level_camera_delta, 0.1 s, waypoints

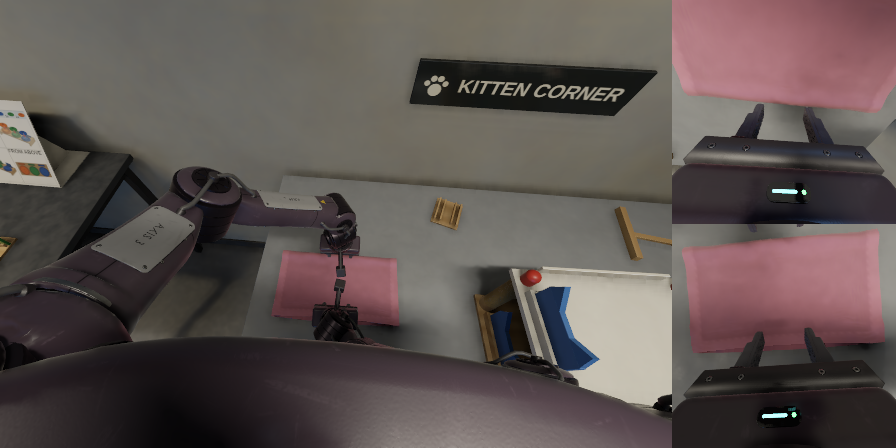R 2 792 207, 3 88 47, 100 0 -6, 58. L 14 790 375, 2 98 18, -100 0 7, 57. Base. Camera 880, 0 85 52, 100 0 0

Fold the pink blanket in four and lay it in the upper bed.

R501500502500499500500 L501502503500500500500 B500500500
